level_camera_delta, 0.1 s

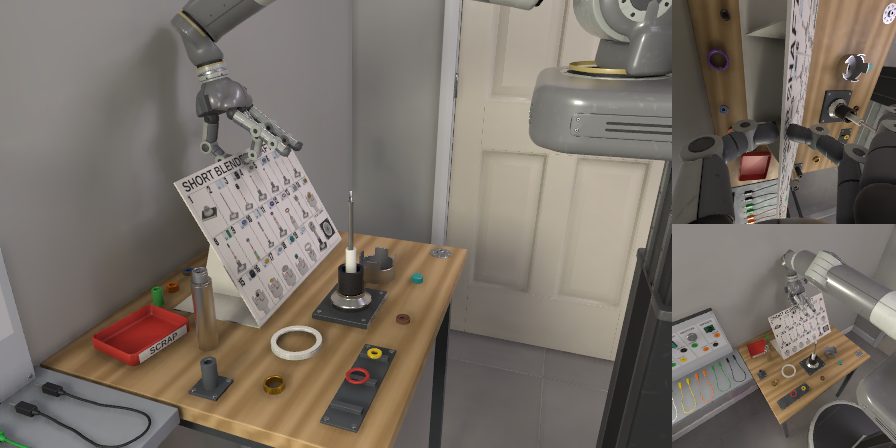R -202 302 1084, 24 97 -9, 90 -26 -34, 8, tips 0 -18 158, 30 121 160, 0 13 160, -30 125 157. Base. Camera 1326, -1 38 93, 100 1 0

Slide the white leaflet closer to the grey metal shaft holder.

R505500503500500500494t500504500i500504496m500499500r500500500 B500500500
